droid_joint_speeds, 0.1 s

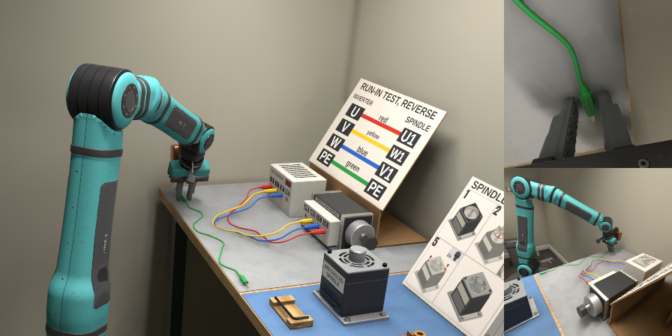R joints -45 5 111 17 49 -48, 501 514 815, 3 35 -94, -99 11 0, 22. Camera -230 -1234 1538, 45 83 -31, 89 -45 8

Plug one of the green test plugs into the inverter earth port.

[0.00, -0.02, 0.03, 0.01, -0.07, -0.02, 0.80]
